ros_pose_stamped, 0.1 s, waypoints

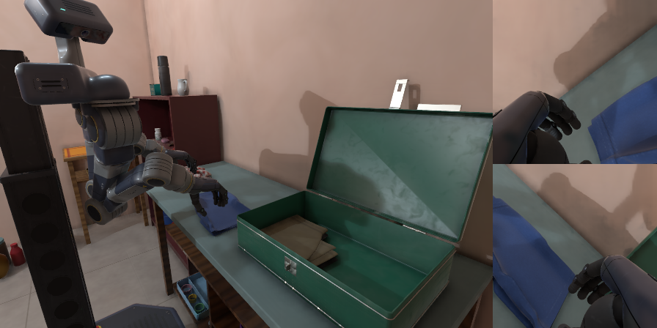R 304 -248 98, 27 6 -96, 94 21 27, 41, tips 15 19 124, 21 75 126, 4 75 125, -13 75 122, -28 77 110. L 359 48 118, 34 0 -94, -94 0 -34, 41, tips 15 -19 124, 21 -75 125, 4 -75 125, -13 -75 122, -28 -77 109. Base. Camera -28 -923 450, 55 79 -28, 81 -58 -3
right_pose: {position: {x: 0.3036, y: -0.2476, z: 0.0975}, orientation: {x: 0.619, y: 0.773, z: 0.109, w: 0.086}}
right_gripper: {position: 0.0409}
right_thumb: {thumb_x: 0.0147, thumb_y: 0.0191, thumb_z: 0.1243}
right_index: {index_x: 0.0213, index_y: 0.0749, index_z: 0.1257}
right_middle: {middle_x: 0.0038, middle_y: 0.0751, middle_z: 0.1253}
right_ring: {ring_x: -0.0127, ring_y: 0.0753, ring_z: 0.1219}
right_little: {little_x: -0.0277, little_y: 0.0772, little_z: 0.1096}
left_pose: {position: {x: 0.3586, y: 0.0477, z: 0.1175}, orientation: {x: -0.695, y: 0.698, z: -0.124, w: 0.122}}
left_gripper: {position: 0.0415}
left_thumb: {thumb_x: 0.0146, thumb_y: -0.0189, thumb_z: 0.1244}
left_index: {index_x: 0.0207, index_y: -0.0753, index_z: 0.1252}
left_middle: {middle_x: 0.0042, middle_y: -0.0755, middle_z: 0.1250}
left_ring: {ring_x: -0.0129, ring_y: -0.0751, ring_z: 0.1217}
left_little: {little_x: -0.0276, little_y: -0.0775, little_z: 0.1090}
base: {forward: 0.0000, left: 0.0000, turn_left: 0.000}

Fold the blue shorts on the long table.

right_pose: {position: {x: 0.3055, y: -0.2494, z: 0.1012}, orientation: {x: 0.619, y: 0.773, z: 0.111, w: 0.088}}
right_gripper: {position: 0.0411}
right_thumb: {thumb_x: 0.0149, thumb_y: 0.0192, thumb_z: 0.1243}
right_index: {index_x: 0.0213, index_y: 0.0746, index_z: 0.1256}
right_middle: {middle_x: 0.0038, middle_y: 0.0748, middle_z: 0.1253}
right_ring: {ring_x: -0.0127, ring_y: 0.0751, ring_z: 0.1219}
right_little: {little_x: -0.0276, little_y: 0.0770, little_z: 0.1095}
left_pose: {position: {x: 0.3596, y: 0.0487, z: 0.1180}, orientation: {x: -0.685, y: 0.709, z: -0.123, w: 0.118}}
left_gripper: {position: 0.0416}
left_thumb: {thumb_x: 0.0147, thumb_y: -0.0186, thumb_z: 0.1244}
left_index: {index_x: 0.0207, index_y: -0.0746, index_z: 0.1251}
left_middle: {middle_x: 0.0042, middle_y: -0.0749, middle_z: 0.1250}
left_ring: {ring_x: -0.0129, ring_y: -0.0761, ring_z: 0.1217}
left_little: {little_x: -0.0275, little_y: -0.0772, little_z: 0.1090}
base: {forward: 0.0002, left: 0.0003, turn_left: 0.000}
